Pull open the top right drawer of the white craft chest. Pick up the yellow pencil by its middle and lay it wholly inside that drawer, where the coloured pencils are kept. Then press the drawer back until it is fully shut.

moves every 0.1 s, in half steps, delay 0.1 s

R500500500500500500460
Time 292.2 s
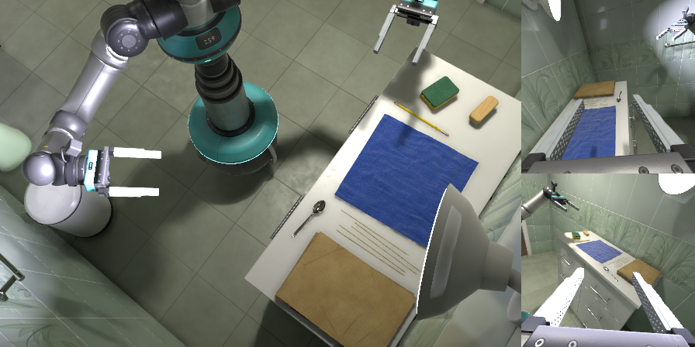C571 R428720326596527504508484402080e353750370 L558724392456516412412510546080e538755475

R504506500498500502460
R510516500496498504460
R522534500492496508500
R536554498486494512500
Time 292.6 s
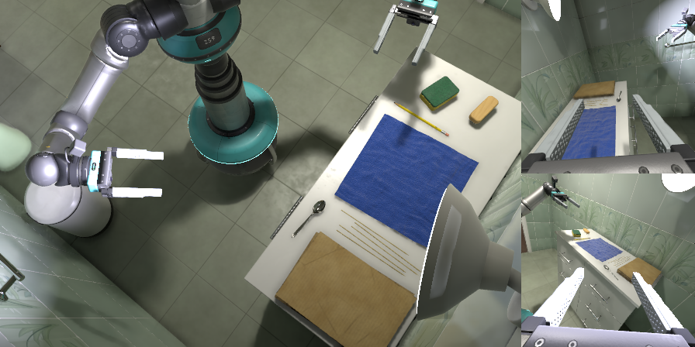C571 R429723326596529504510482402080e353751370 L558724392456516412412510546080e538755475

R548572499482494516500
R554586499478492518460
R558592499476490520463
R560592499476490522500
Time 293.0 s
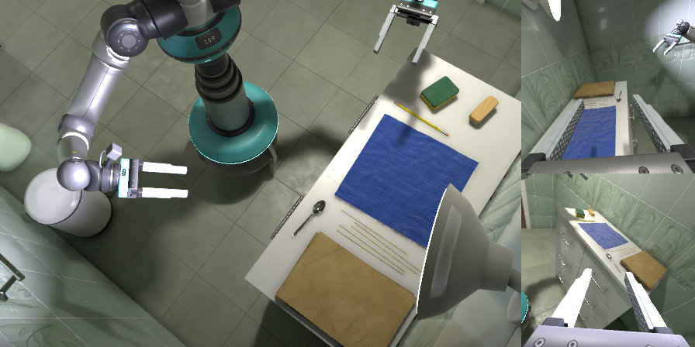C571 R440739326591541504518469407050e356754370 L558724392456516412412510546080e538755475

R558590499474492522500
R558592497474492522500
R558592497476490522500e538524491
R558592497476490522500e542524491
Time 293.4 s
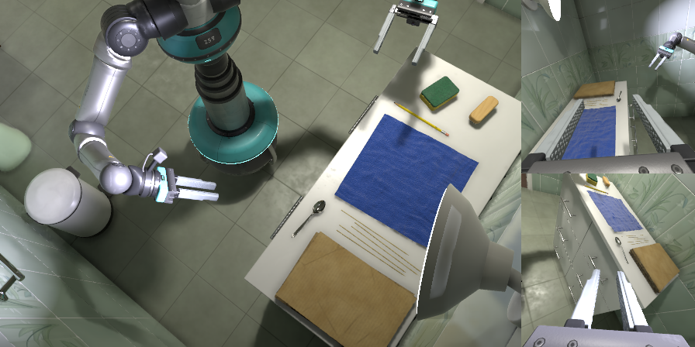C571 R454759326583556501531456416027e362758368 L558724392456516412412511546080e538755475

R556590499474490524500e542522493
R556590497474492522500
R558590495476492522500
R558590495476490522500
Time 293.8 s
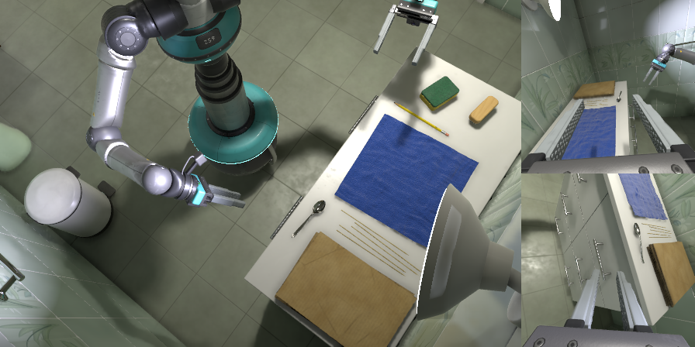C571 R467780325573568495545447428027e372764366 L558724392456516412412511546080e538755475

R556590497474490522500
R556590497474492522500
R552582497478492520500
R548572497480492516500
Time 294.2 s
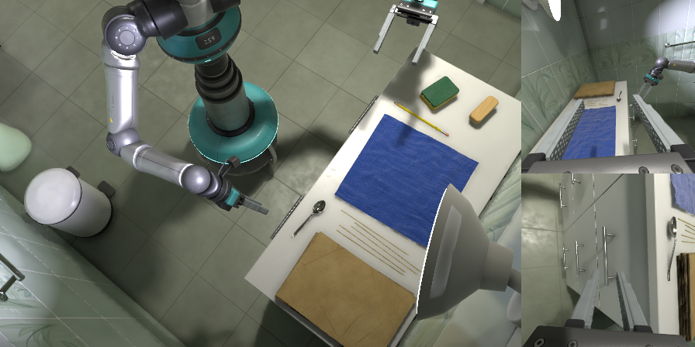C571 R480799324562577486559443443027e383768366 L558724392456516412412510546080e538755475

R534554496484496512500e542516509
R522534498490498508500
R512518500496498504500
hold
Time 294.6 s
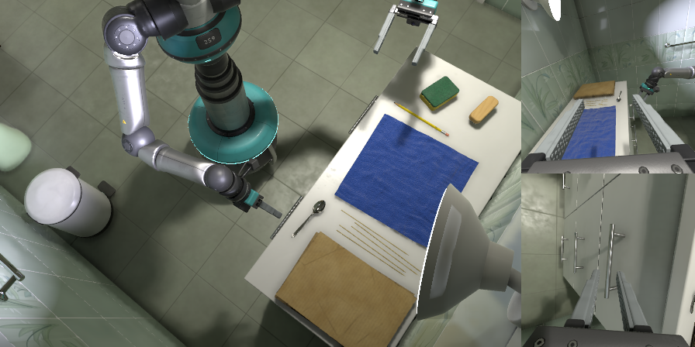C571 R487810324556581480565443451027e393771367 L558724392456516412412510546080e538755475

hold
R500502500 L500500500500500500460
R504508498 L502504498502498500460
R512516498 L504508498504494502460
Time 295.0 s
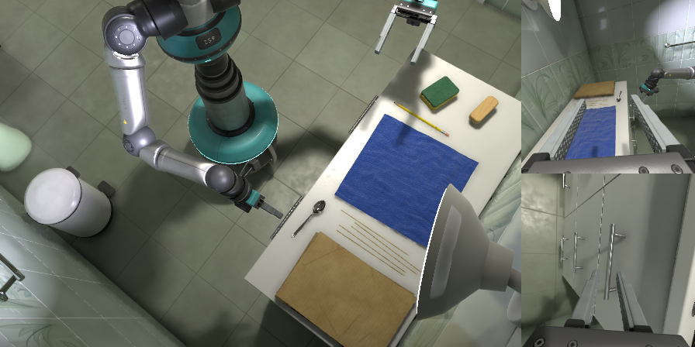C571 R487810324556581480566443451027e393771367 L558724392456517412412510546069e538755475

R522526496 L508516496506488502465
R530534494 L512524494508484504500
R528534492 L516532494512480504500
R522528494 L520538492514476506500
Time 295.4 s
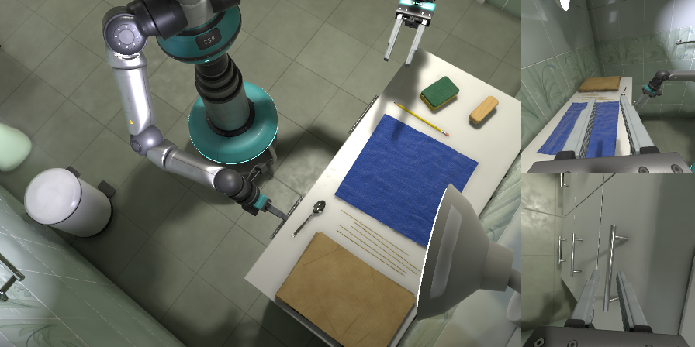C571 R492816323556581480566443451027e398772367 L560728391465520409407506537033e537756477

R516522496 L520538492516474506500
R512516496500500500473 L520540492516474506500
R506508498 L520540492516472506500
L520538492516472506500
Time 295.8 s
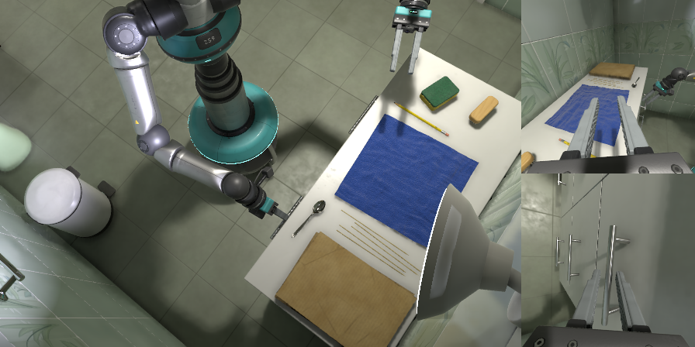C571 R496821322556581480566443451020e403772367 L564737389482530406402498519030e534759481

L520538494514474506500
R498502500 L520540494514474506500
L520540494516472506500
L518538494516472506500
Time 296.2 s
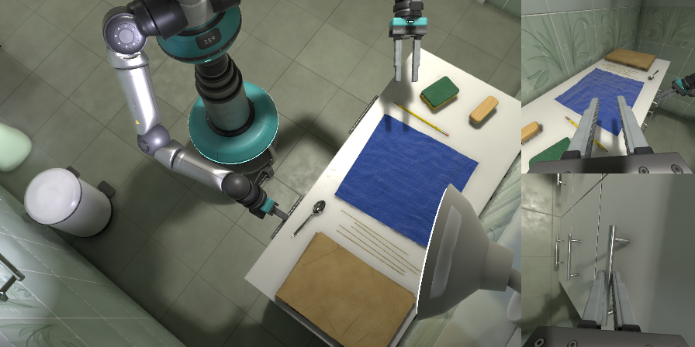C571 R496821322556580480566442451011e403772367 L569746388499540408400492498030e531760484

R492502504 L518538496516474506500
R486502510 L520540498516474506500e498504498
R470502522 L520540500516472504500e485548444
R454500533 L518540498516472506500e469582390
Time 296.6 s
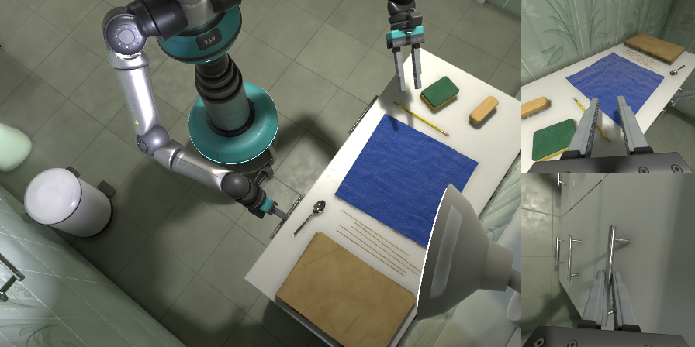C571 R495821322556580480565442451011e402772368 L573754387515551415403489476030e531760485

R437500545 L514536496516474508500e468570376
R431500551 L512536498518474508500e471544390
R425500555 L512534500520474506500e475526408
R421500557 L512532500520476506500e481514420
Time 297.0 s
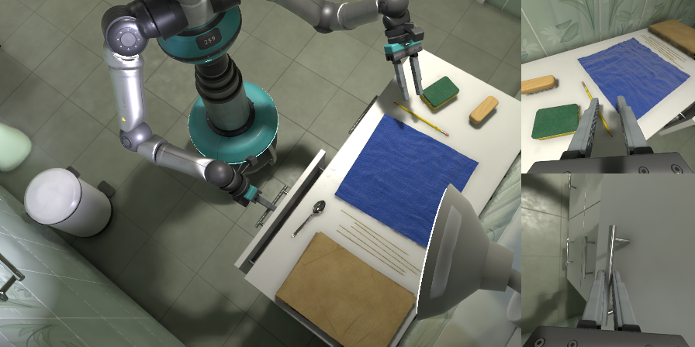C571 R482821332556580479565442451011e389775372 L577762386527562427411488456030e524774462

R421500559 L512528500520476508500e485506426
R421500559502498502500 L512526500520476508500e487500432
R421500559 L508524502522476506500e489496438
R421500559 L508522502522476508500e489492442
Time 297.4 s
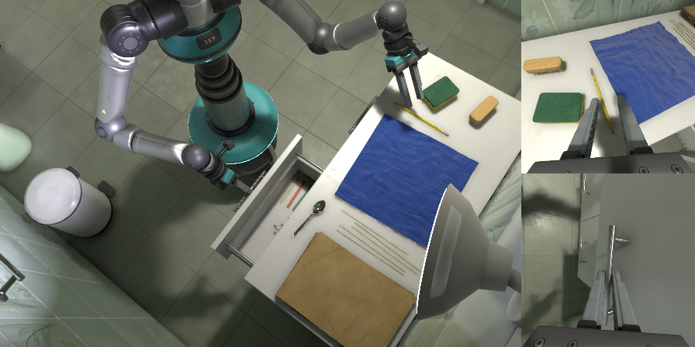C571 R466821344556580479565442451011e370774380 L580768386535574442421491440030e520776445

R423500557 L508520502520478508500e491488446
R429500551 L506518502520478508500e491488452
R441500543 L504516502518482506500e493488458
R454500533 L504512502514484504500e494490466
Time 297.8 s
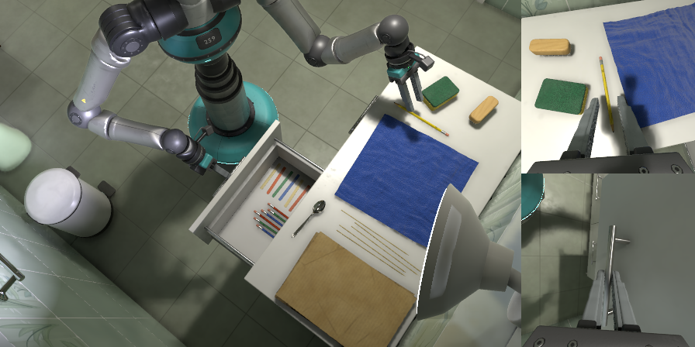C571 R450821355556580479565442451011e353766387 L581772386539583460432496426030e518774433

R468500524 L504510502510490502500e494492476
R480500516 L502506500506494502500e494494482
R488500510
hold
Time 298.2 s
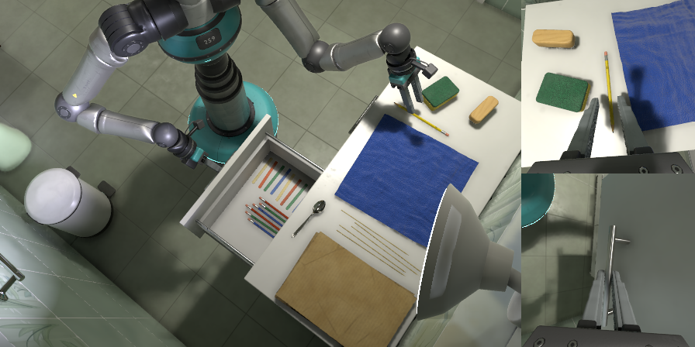C571 R445821359556580479565442451011e347761390 L582774386539587469438500422030e517772427

hold
hold
L504504496500500500496
L510512490e492498486
L516524484500498500500e486496476
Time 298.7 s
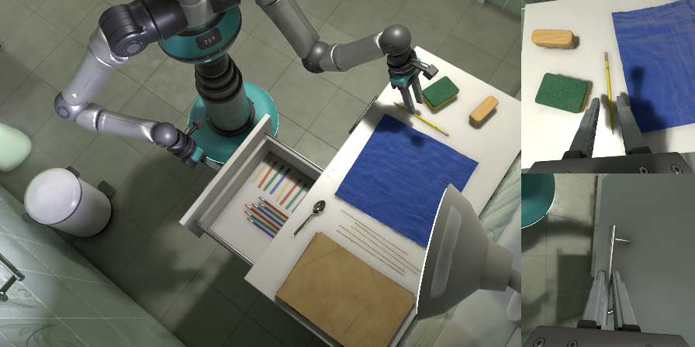C571 R445821359556580479565442451011e347761390 L583775385539587469438500422026e517772427

L520532478e484494476
L518532482e484494478
L514526488e484496478
L508520494e486498482
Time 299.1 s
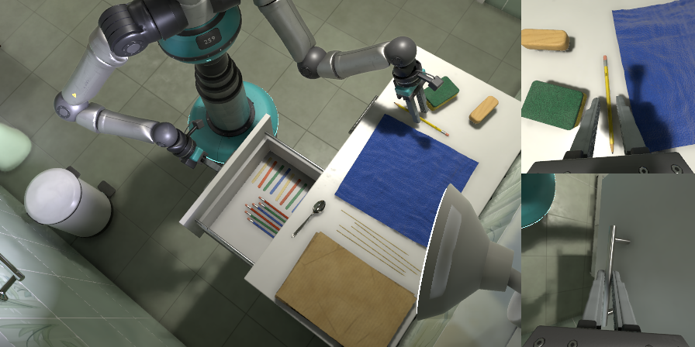C571 R445821359556580479565442451011e347761390 L587781381539587469438499421026e513771422

L504512496e490498488
L502506498
hold
L502506498500500500474
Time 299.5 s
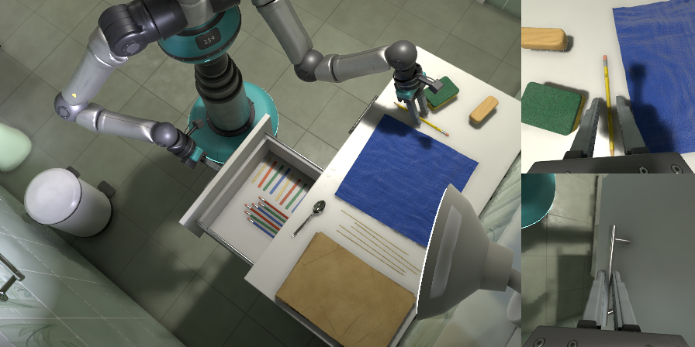C571 R445821360556580480565442451011e347761390 L588783381540586469439500421026e511770419

hold
hold
hold
hold
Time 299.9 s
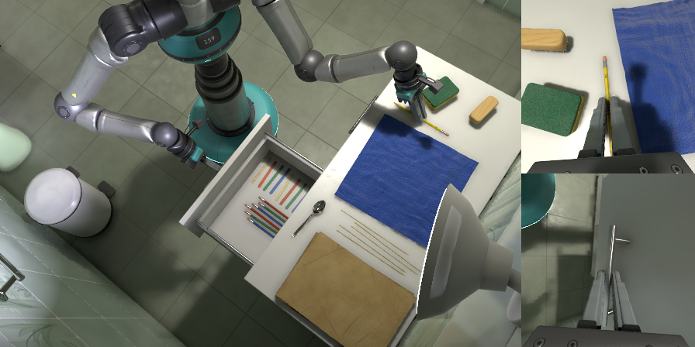C571 R445821360556580480565442451011e347761390 L588783380540586469439500421006e511770419

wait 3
L500496500500502500500
L498484498498504500500e498492486
L490472494494510498500e492488476
L482468490490518498500e486490476
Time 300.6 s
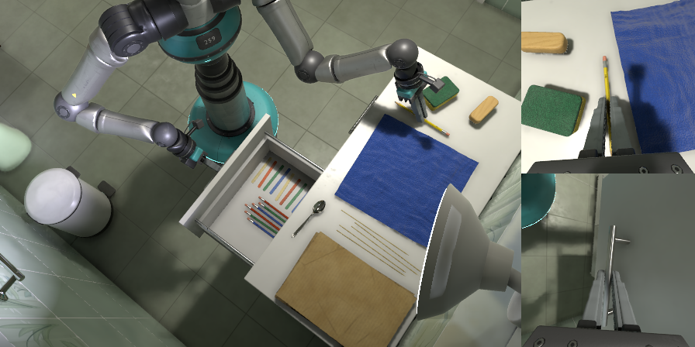C571 R445821360556580480565442451011e346761390 L588781380539586467437499423006e511769418

L476466490488526496500e488490480
L472462486486530496500e492492488
L466462482486530496500
L460466477488532498500
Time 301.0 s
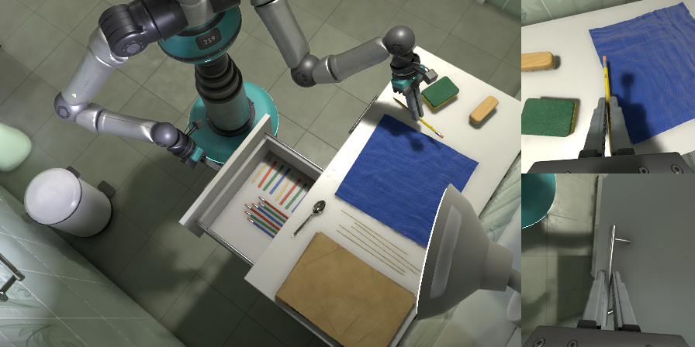C571 R445821360556580480565442451011e347761390 L582773377534581452423495437006e509767413

L450476473490534502500
L444482469492534504500e504506510
L442486467496530504500e533530560
L442496471500526506500e547532583
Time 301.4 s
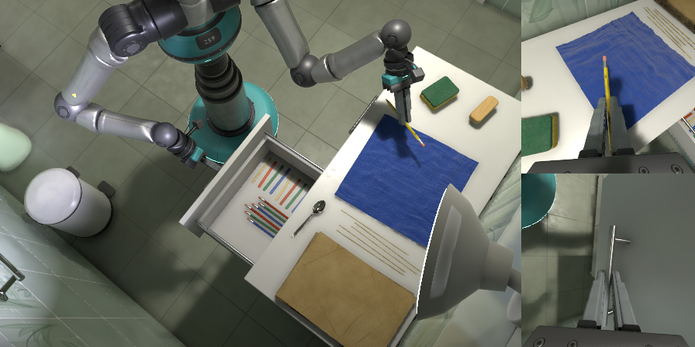C571 R445821360556580480565442451011e347761390 L571768371520578440410491458006e509767413

L436504469500528508500e535518562
L428500463500532510500e524506536
L424500463500534510500e518500520
L426500463500534510500e512496508
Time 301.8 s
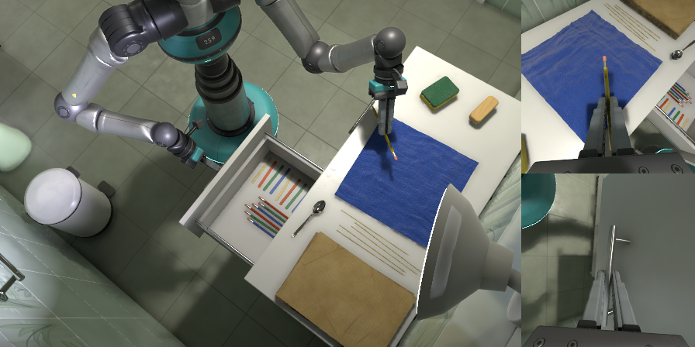C571 R445821360556580480565442451011e347761390 L556768364502579439403487479006e517772426

L426500463500534508500e508494500
L424500463500534508500e504492492
L424500463500534508500e500492486
L422500465502534508500e504490488
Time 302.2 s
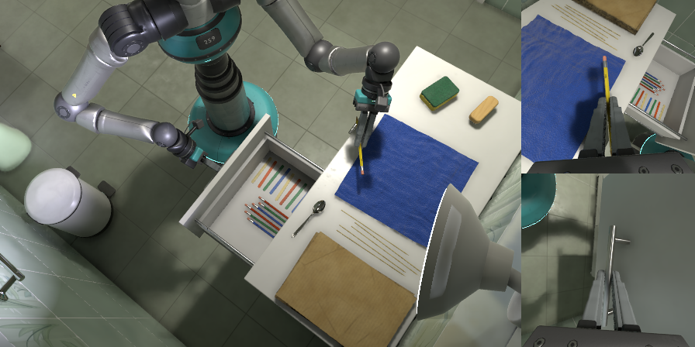C571 R445821360556580480565442451011e347761390 L539769356482579442402481505006e518770427

L418502469502534506500e510490496
L414504473502534506500e516488502
L408506477502534506500e520486504
L406508483504534504500e520484500
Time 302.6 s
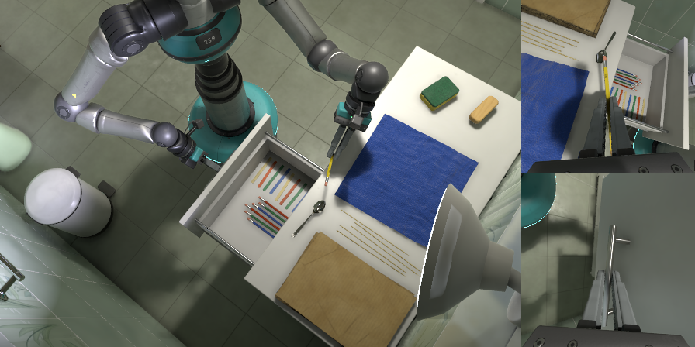C571 R445821360556580480565442451011e347761390 L521770349464579451407476529006e520768425

L404512487504534502500e508486490
L400514491504534500500e496490482
L396516495504534500500e490492476
L396520499506534500500e480498470
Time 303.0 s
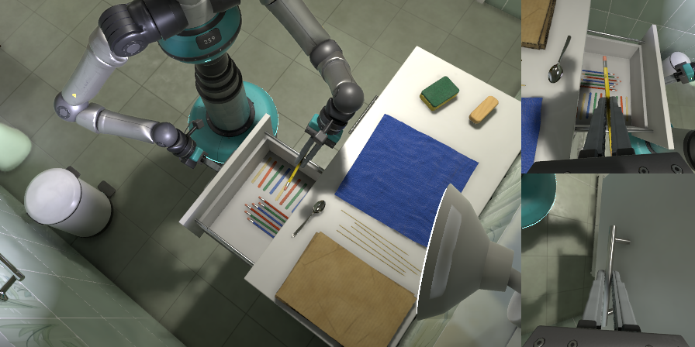C571 R445821360556580480565442451011e347761390 L499773347453581465418474551006e522765423

L404518501506530498500
L414516503506526498500
L432512501504522498500e482492478
L456508499502514498500e498488488
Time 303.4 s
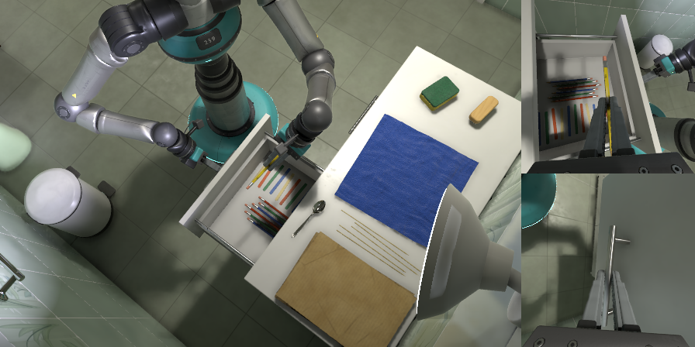C571 R445821360556580480565442451011e347761390 L479777347448583480431472567006e517765417

L478504500500506500500e502492494
hold
hold
L500500502500500500500
hold
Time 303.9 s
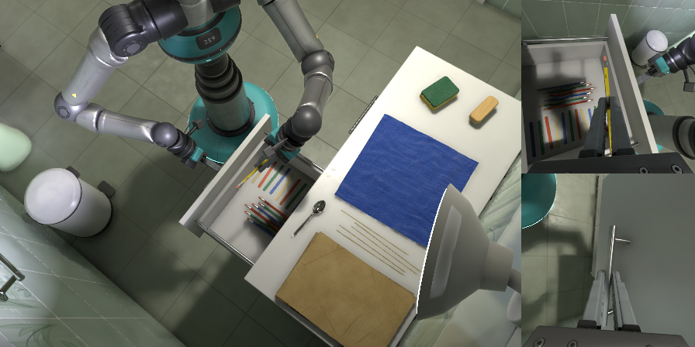C571 R445821360556580480565442451011e347761390 L474778347447583483434472570006e516763415

L500504500
L500514500
L498532502
L496554502498498498500
L494574502498496498500
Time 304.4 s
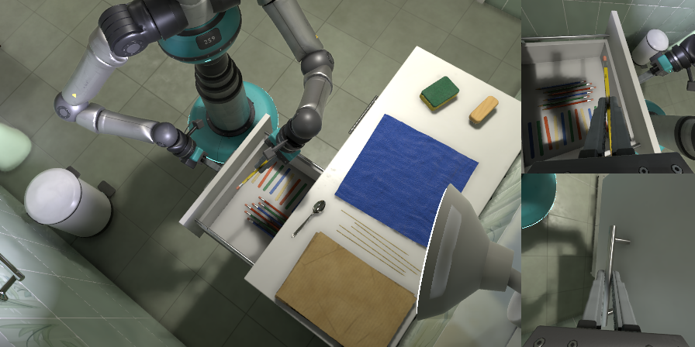C571 R445821360556580480565442451011e347761390 L474782347447583483434472570006e516765416

L492588504
L490596504500496498500
L486596504
L480594504
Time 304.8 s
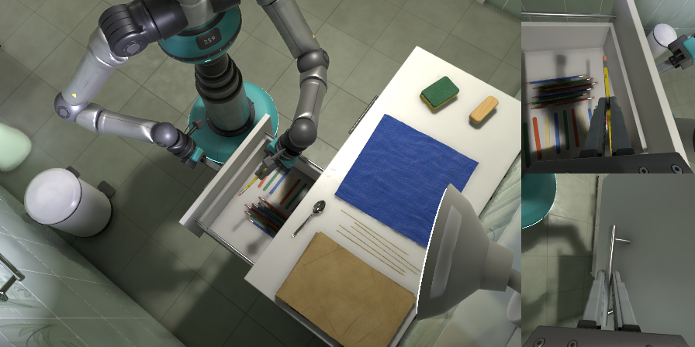C571 R445821360556580480565442451011e347761390 L473800347448584481432473568006e513772423

L476592504
L474588504498498500500
L478580504
L482566504
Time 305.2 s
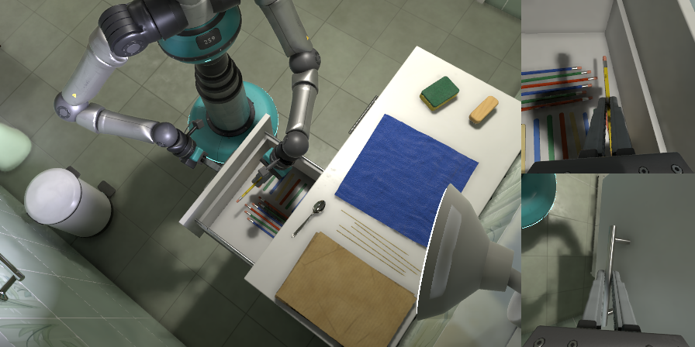C571 R445821360556580480565442451011e347761390 L468821348449584481432474568006e507777427

L490550502
L494536502
L498524502
L500514502
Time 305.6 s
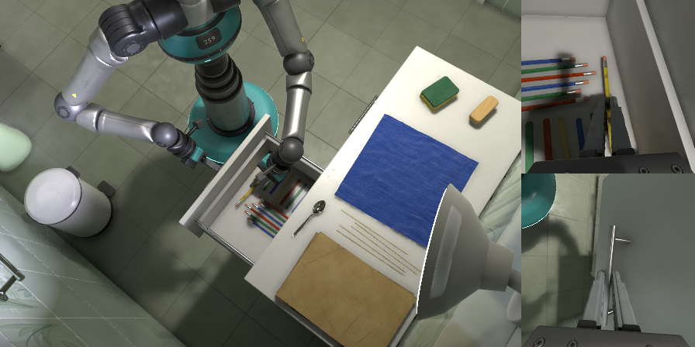C571 R445821360556580480565442451011e347761390 L466832348449584480431474568006e503779428

hold
hold
L500504500500500500511
hold
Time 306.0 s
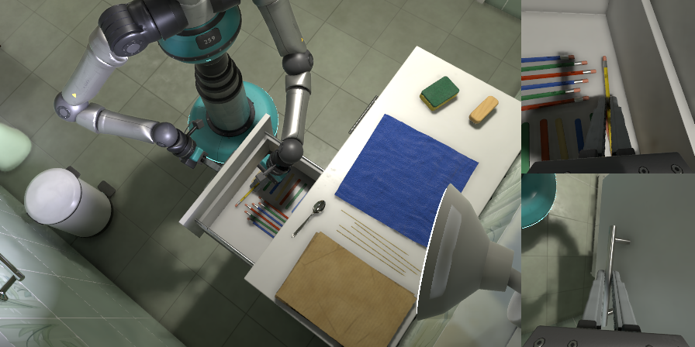C571 R445821360556580480565442451011e347761390 L465834348449583480431474568006e503780428

L502504498
hold
L504502496
L506492498500500498500
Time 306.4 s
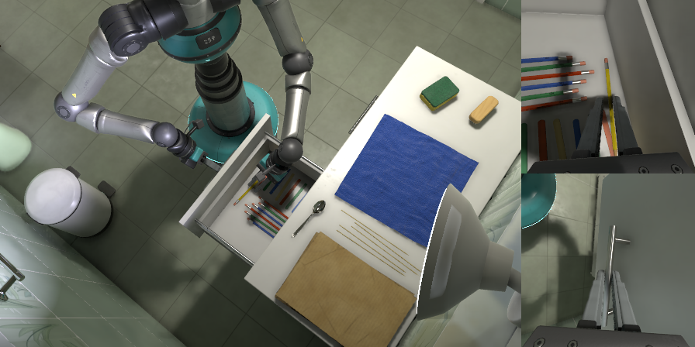C571 R445821360556580480565442451011e347761390 L465833349448583480432474568015e503780428

L510472498e518494498
L510446500
L514426500496500500500
L520410500494502500500
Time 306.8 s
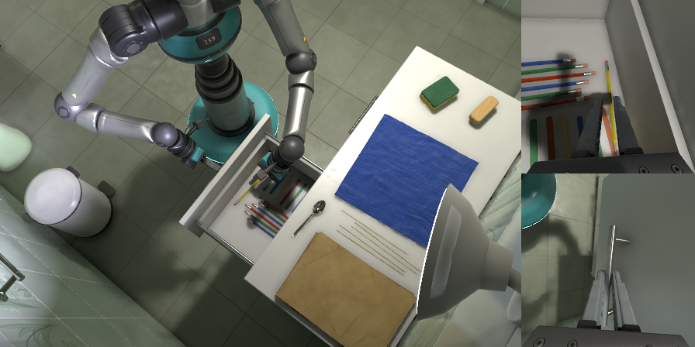C571 R445821360556580480565442451011e347761390 L467827348449584480432474568017e506779428

L524402502494504498500
L528400506492504498500
L532404514490504500540
L536408522486504500540
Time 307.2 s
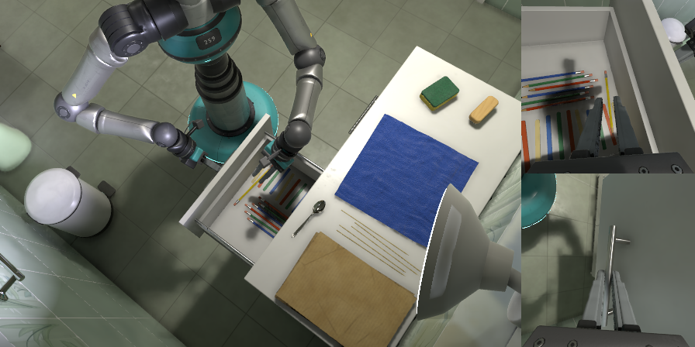C571 R445821360556580480565442451011e347761390 L472807349449583477433479571017e512775429

L540414533484506498540
L543422545480508496540e549482543
L543430551480508498540
L539442549482508498535
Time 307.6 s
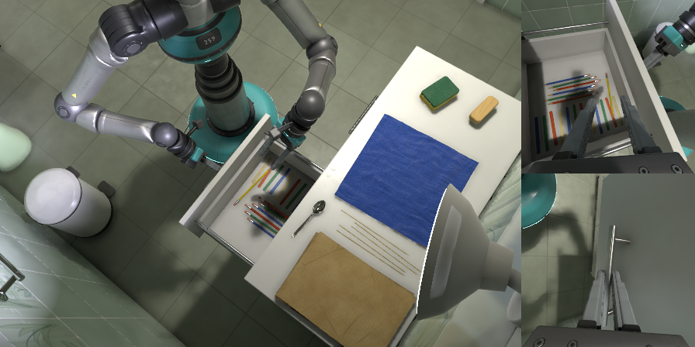C571 R445821360556580480565442451011e347761390 L480788357450580468435490576045e522772435

L529458538484506498500
L520474526490504500500
L510486514494502500500
L504494504
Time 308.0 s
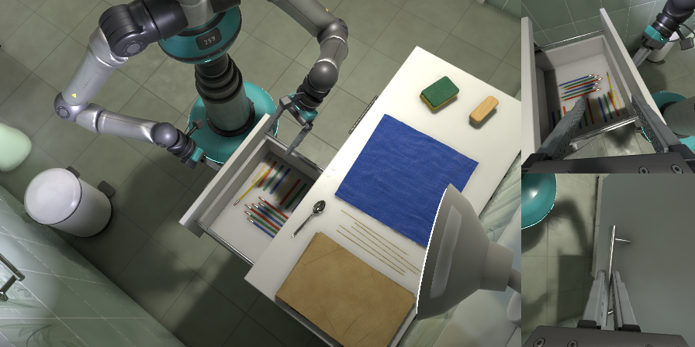C571 R445821360556580480565442451011e347761390 L487778365449577461439499579080e528770445

L500498502
hold
hold
R504500498
R512500490
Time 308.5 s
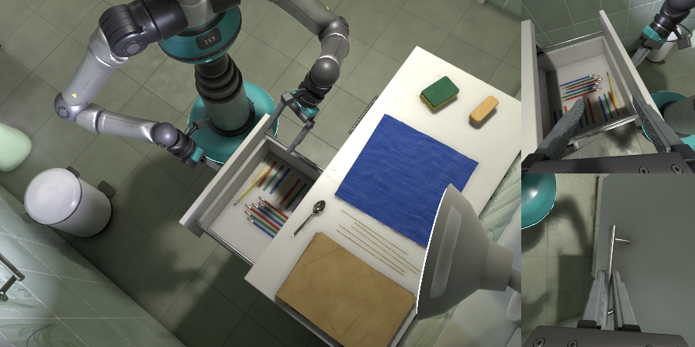C571 R445821360556580480565442451011e347761390 L488777366449577460439500579080e528769446

R528500478
R549500463
R565500451
R575500441
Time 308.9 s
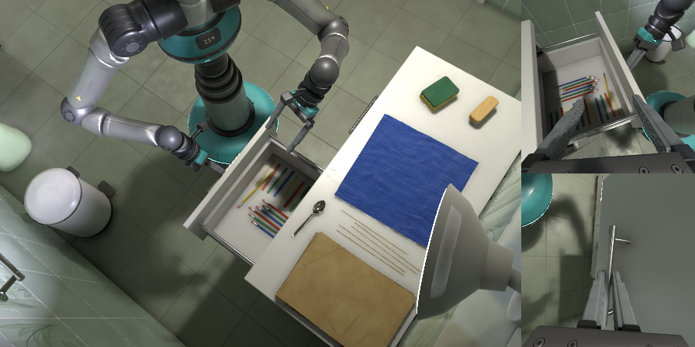C571 R449821356555581481566443451011e351765388 L488777366449577460439500579080e528769446

R583500437
R587500433e592538467
R587500433
R585500433
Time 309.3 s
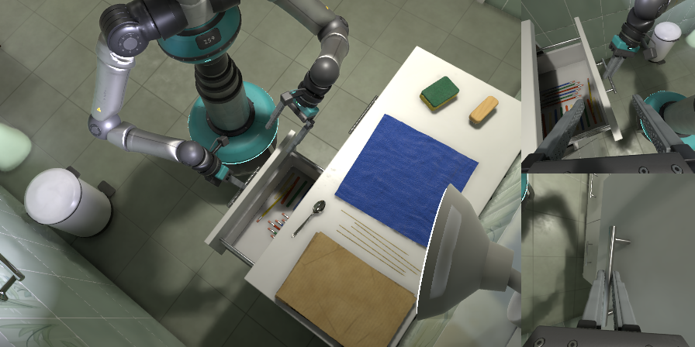C571 R465821344555582482567444451011e369773380 L488777366449577460439500579080e528769446

R583502435
R579502437
R569502445
R555502455
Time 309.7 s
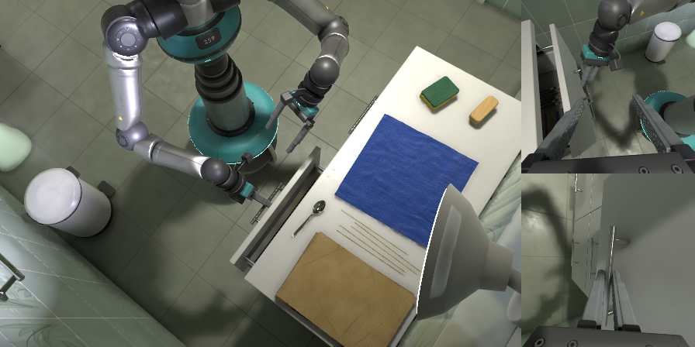C571 R483821331555582482567444451011e389775372 L488777366449577460439500579080e528769446

R540502467
R530502472
R526502476498502498500
R524502478
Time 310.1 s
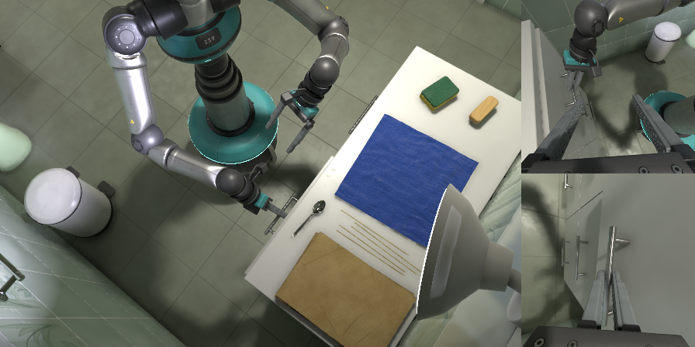C571 R492821325555581482567444451011e399773368 L488777366449577460439500579080e528769446

R522502480
R516502484
hold
hold
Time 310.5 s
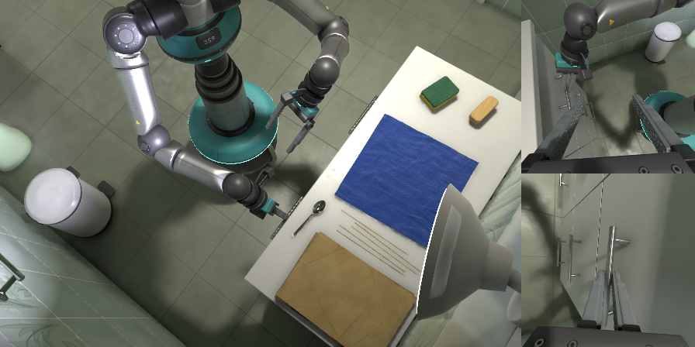C571 R496821322555581481567444451011e404771367 L488777366449577460439500579080e528769446

hold
hold
R504502494
R500502496498502498514
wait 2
